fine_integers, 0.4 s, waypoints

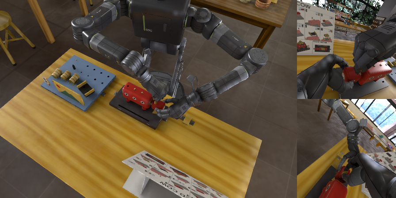R 500 124 124, -1 1 -100, 11 99 1, 0, tips 15 38 123, 16 58 124, 7 45 63, -10 43 56, -22 42 51. L 521 146 79, -18 -77 -61, -98 22 1, 38, tips 14 -16 124, 23 -69 125, 6 -70 125, -10 -43 56, -22 -42 51. Base. Camera 1017 228 900, -53 -15 -83, -29 96 1
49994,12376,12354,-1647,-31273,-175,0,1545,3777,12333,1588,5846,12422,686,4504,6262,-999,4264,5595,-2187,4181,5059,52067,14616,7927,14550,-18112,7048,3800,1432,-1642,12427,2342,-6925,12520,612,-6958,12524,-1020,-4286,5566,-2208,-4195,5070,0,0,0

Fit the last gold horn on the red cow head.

49994,12376,11554,-1717,-31279,-247,0,1646,4812,12005,1784,4816,12118,683,4512,6265,-1011,4288,5589,-2116,4096,5106,52062,14573,8020,14501,-18173,6985,2346,1714,-4543,11726,2112,-5415,12100,558,-5489,11996,-959,-4143,5666,-2169,-4200,5086,90,13,-1
